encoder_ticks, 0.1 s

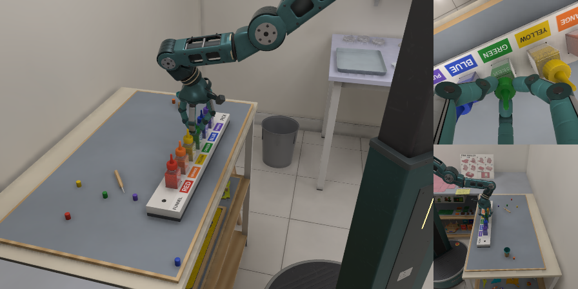R joints -53 42 38 -21 -111 -35, 379 345 112, 0 5 -100, 7 100 5, 21, tips 0 -20 151, 16 9 151, -16 9 151. Torso joints 824. Base. Camera -580 732 706, 76 -36 -54, -43 -90 -1
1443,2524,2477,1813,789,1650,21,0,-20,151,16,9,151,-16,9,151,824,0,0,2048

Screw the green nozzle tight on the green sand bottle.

1479,2583,2358,1997,784,1969,6,0,7,135,-17,-10,126,17,-10,125,824,0,0,2048
